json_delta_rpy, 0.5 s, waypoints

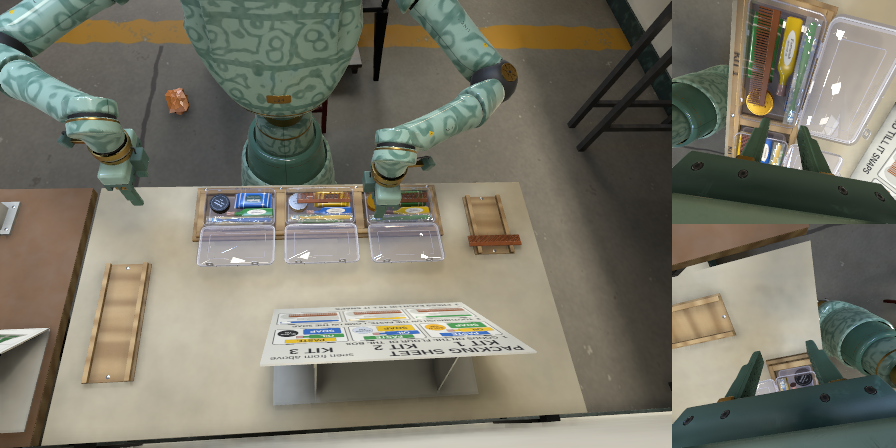R 395 -291 131, 0 0 -100, -100 0 0, 60. L 427 220 83, 0 0 -100, 100 -1 0, 39. Base. Camera 871 47 883, -44 8 -89, 6 100 6

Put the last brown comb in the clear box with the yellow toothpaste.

{"right": {"position": {"x": -0.1, "y": 0.4, "z": 0.1}, "rotation": {"roll": -0.1, "pitch": 0.0, "yaw": 0.0}}, "left": {"position": {"x": 45.3, "y": 198.5, "z": -1.5}, "rotation": {"roll": 0.2, "pitch": 0.0, "yaw": 0.0}}}
